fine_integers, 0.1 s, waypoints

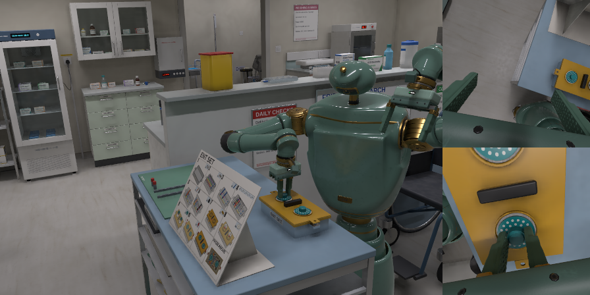R 394 -147 83, -3 -6 -100, 89 -45 0, 24. L 476 262 389, 41 -17 -89, -38 -93 1, 110. Base. Camera 1574 505 679, -75 -60 -29, -61 79 -5
39403,-14725,8255,26370,16308,-917,2442,47647,26191,38869,29136,-5707,6840,11000,0,0,0

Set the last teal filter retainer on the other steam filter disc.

39558,-14861,8111,31129,3087,-993,1619,47683,26196,38864,29137,-5708,6838,11000,9,-40,10
